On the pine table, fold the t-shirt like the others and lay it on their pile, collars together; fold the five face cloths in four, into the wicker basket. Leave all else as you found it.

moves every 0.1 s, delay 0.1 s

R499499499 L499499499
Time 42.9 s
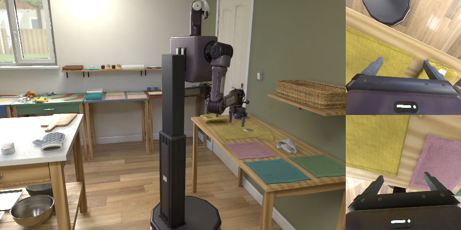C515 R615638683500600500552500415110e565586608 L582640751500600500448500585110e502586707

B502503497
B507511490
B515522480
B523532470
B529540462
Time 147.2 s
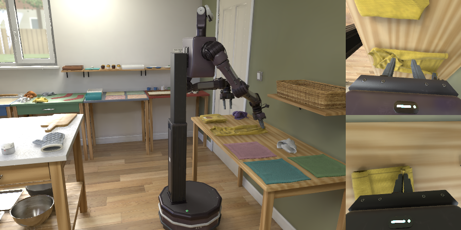C515 R680661728537593494521485403003e611572665 L617631765505596473598501521042e529584758

R499502502499500500500
hold
hold
hold
hold
R498501499500500500527
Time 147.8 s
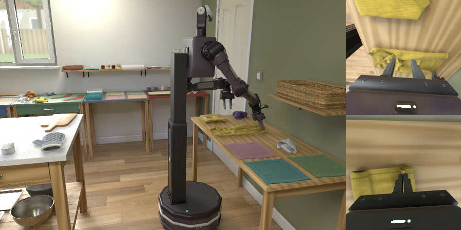C515 R680662729537593492521483404003e612571668 L617631765505596473598501521042e529584758

R499503499
hold
hold
hold
R499499500
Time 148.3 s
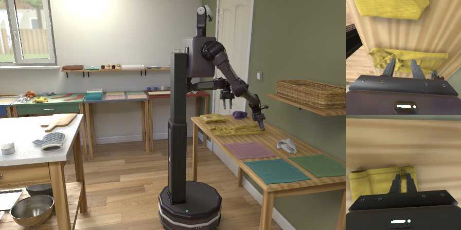C515 R680663729537593492521483404023e612571669 L617631765505596473598501521042e529584758

hold
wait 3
R498500502
R497501505501500500500
R496501508503500500500
R495502510504500501500
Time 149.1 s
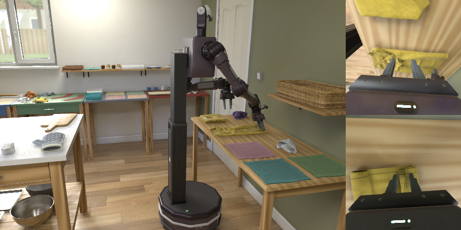C515 R679663730537593493521484404030e612571669 L617631765505596473598501521042e529584758

R494502513505500501500
R494502515505500501500
R494501516505500501500
R494500516505500501500
R494500516504500501500
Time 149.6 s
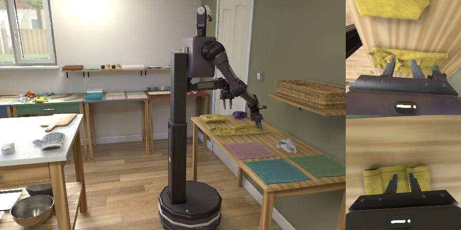C515 R677664738535594501522493403030e610572672 L617631765505596473598501521042e529584758

R495500515504500501500
R496498511504500501500
R496496506e502498500
R496492502501500500500e502499496
R496488500e500500493
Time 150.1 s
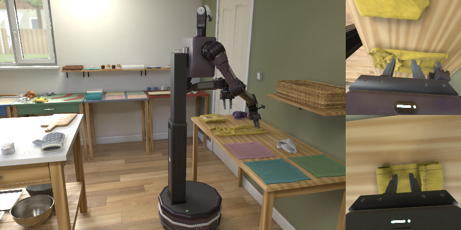C515 R675664745533594507522500402030e610572675 L617631766505596473598501521042e529584758

R496488499
R498490499
R498495499
hold
hold
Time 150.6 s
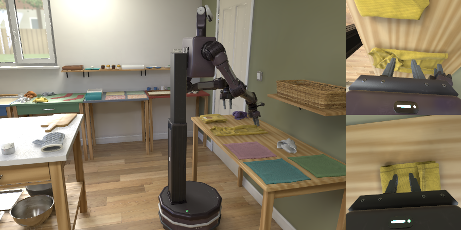C515 R674659745533594507522500402030e610573672 L617631765505596473598501521042e529584758

hold
hold
R495495494500497500510 L497500498500500499497
R491490488498494502500 L496501497501500500500
R485484479497491503500 L493501496
R480479474496488504500 L491502495501500500500
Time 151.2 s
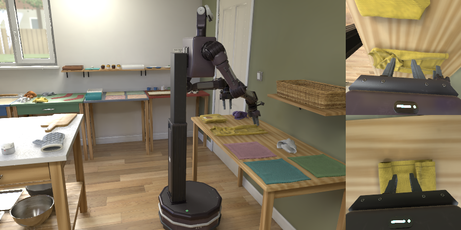C515 R671657741531595508528499404039e609574668 L616632765505596473598500521042e528583758

R477477470495485505500 L490502494501500500500
R476477470494484506500 L490502494501500500500
R476480472494484506500 L490503496501500500500
R476484475494484505500e490504491 L491503496501500500500
R476489477496484504500e492502489 L492503496502500500500
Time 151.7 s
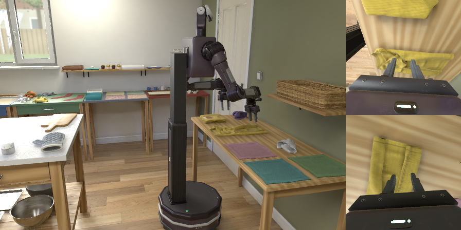C515 R659645726520598506554494416040e602577655 L611633762505597475598500521039e523582758

R477493479498483503500 L492503496
R476495481499482502500 L492503496501500500500
R477495482500481502500 L493502496501500500500
R478496483500481502500 L493502496501500501500
R478497483500482501500 L493503497501500501500
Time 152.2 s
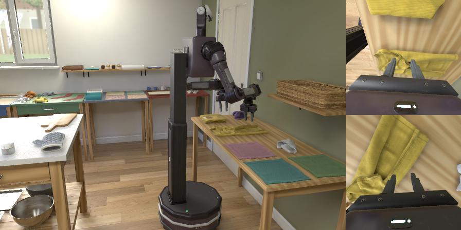C515 R647641715514599509579495439040e597577645 L607635760505597478598500521039e518581759

R478497484501482501500 L493503497501500500500
R477496485501482501500 L493502497501500500500
R478496486500482501500 L493502497501500500500
R478497486500481501500e505486476 L494503497501500500500
R479497487501481501500e512479473 L494503497501500500500
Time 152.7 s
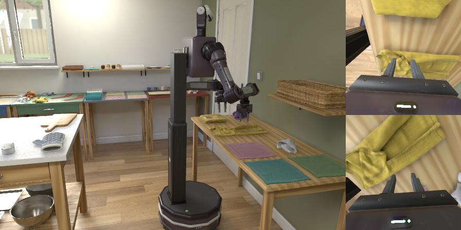C515 R635640707508599514595496470040e593574632 L604636758504598480598500521039e515580760

R479498488501482502500e509481477 L495502498501500500500
R479498490501482502500 L495502498501500500500
R479498491501482501500 L495502498501500500500
R479499492500483501500 L495502498501500500500
R482499494500484501500 L496502499501500500500
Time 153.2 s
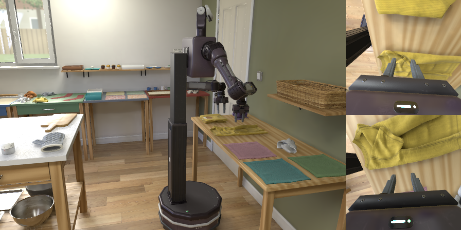C515 R623639700500599517600499505040e596566620 L602638756504598482598500522039e513579761

R486499497501488501500 L497502500
R490499498500492500500 L498501500
R495500499500496500500
hold
R499500501500500500500
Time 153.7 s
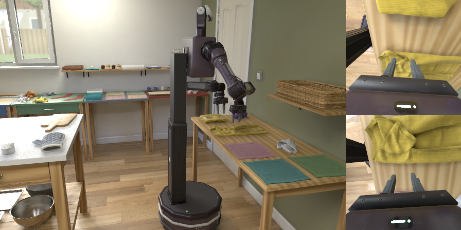C515 R618639699496598517598500522040e595564617 L601639756504598482598500522039e512579762

R499499501
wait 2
Le497499501
Le495497499
Le494497497
L499500501500500500500e493495495
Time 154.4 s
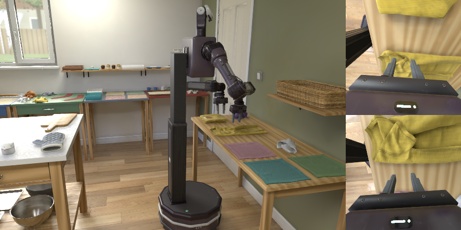C515 R618639699496598517598500522040e595564618 L601639756504598483598500522039e512579762

Le491494493
R498500501500500500503 L498500500500500500507e495496494
R495501502 L497500498e495497496
R491502503500500499500 L494502495500500499500
R486504505 L491504492
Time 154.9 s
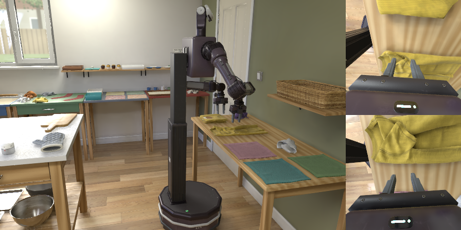C515 R618639699496598517598500522040e595564618 L600639756503598483598500521040e509577760

R481506506500500498500 L487507489500500498500
R478508507 L486509488
R477510507501501498500 L485510487500499498500
R477512507501501498500 L486512488500499498500
R478512506500500498500 L486513488500500498500
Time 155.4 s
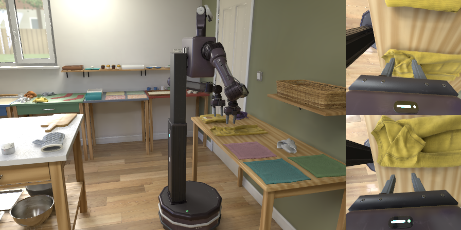C515 R608643702499598518598497521043e589566617 L594643750507598483597497522046e502573763

R479512506500500498500 L487513489501500498500
R480513506501500498500 L487513490501500498500
R480514504501500498500 L487514490500500498500
R480515503501501498500 L487514490500499498500
R480515503501501498500 L487515491
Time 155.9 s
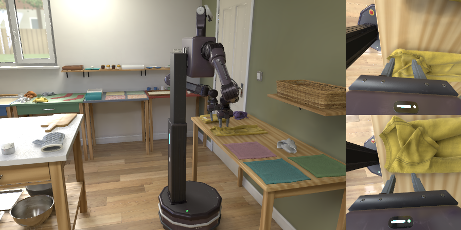C515 R597651705502598519598494521043e584566615 L588651743510598484597494522046e497570767

R481515502500500498500 L487516492500500498500
R483517501 L487518492
R484519502 L489519494
R490520501 L494519497500500500500
R497519501 L498519499e505503492
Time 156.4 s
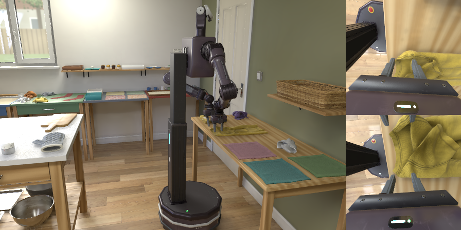C515 R587660706505598519598491520043e582567616 L581660739512598485597491523046e495569767

R500516501 L500516500
R500512500 L499512500
R499506500 L499506501
R499501501500500500497
hold
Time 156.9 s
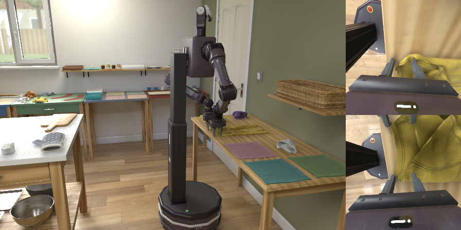C515 R587668706505598519598491520043e582569618 L581668738512598485597491523046e497570764

hold
R499500500
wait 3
R499500500500500500490 L499501500500500500484
hold
hold
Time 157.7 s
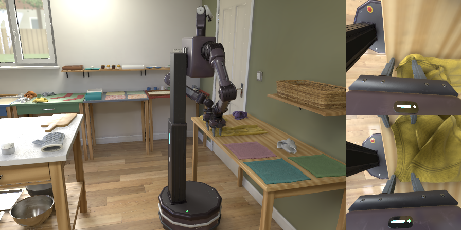C515 R586668706505598519598491520040e582569618 L581668738513598485597491523046e497570764

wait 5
R499500501500500500490 L498501501500500501490
R499500501500500500490 L498501501500500501490
R500500500500500500490 L499501500500500500490
hold
R499500501
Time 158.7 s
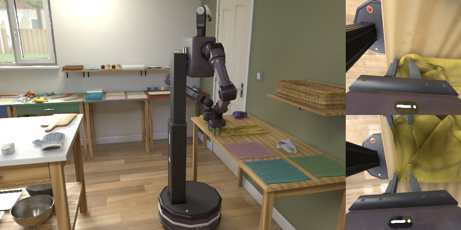C515 R586668706505598519598491520030e582569618 L581668738513598485597491523030e497570764

R498500501500500500496 L498501501500500501494
hold
R499500500
hold
hold
